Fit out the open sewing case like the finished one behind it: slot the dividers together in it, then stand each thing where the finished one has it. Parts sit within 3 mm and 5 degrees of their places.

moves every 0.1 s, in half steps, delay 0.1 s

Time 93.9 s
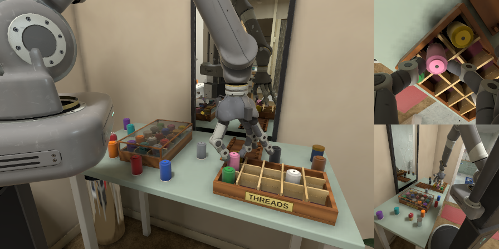C519 R537571389503600501594497535030t500472675i530595676m500526677r470606672e480418382

R500518500t500503499m500495499
R500506500t500499500m500501500r500501500
Rt500498500m500502500r500502499
Rt500497500m500503500
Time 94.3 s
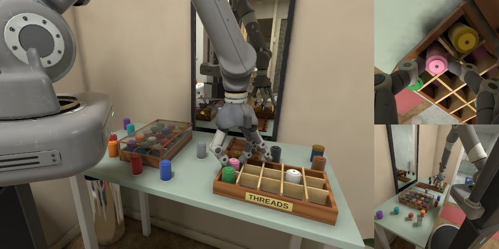C519 R537572389503600501594496535034t500471675i530595676m500528678r470605672e481420382

Rt500496500m500504500
Rt500495500i500514492m500505500r500509494
Ri500517491r500512491
R498486501i500517490m500502500r500510493
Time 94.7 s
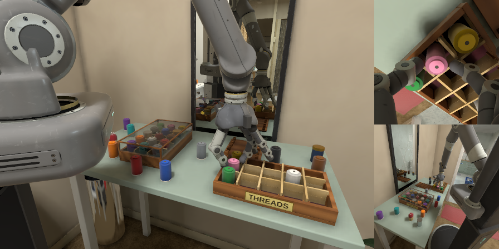C519 R537572389503600501594496535043t500466675i530605671m500532678r470611668e482420382

R492456506i500516489e462478495
R476438521500498500500i500512490r500505496e442466494
R450446543500494500500i500511491r500506495e431466495
R432466559500492500500r500507494
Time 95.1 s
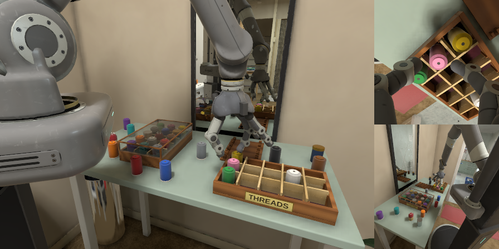C519 R529561396504600502593496537044t500465675i530622659m500533678r470619662e470413381

R423486570500492502500r500506494
R421498571498492501500r500504496
R420504573498492500500
R418504574500492500500
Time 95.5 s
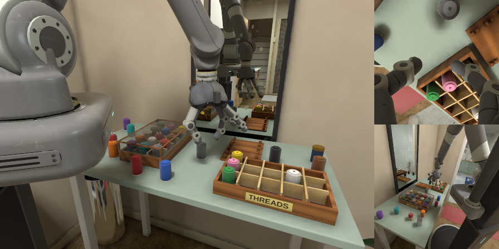C519 R514560410504600501591496542044t500465675i530624657m500533678r470624657e458411384

R416502572502492500500
R419502571502492500500
R421502571500492500500e447508522
R420504573500492502500e447512524
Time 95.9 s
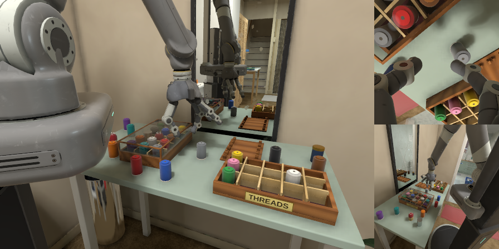C519 R496561426504600502588496548044t500465675i530624657m500533678r470624657e446412388

R418504574500492502500
R420502573500490500500
R421502571502490500500
R419504571502492500500
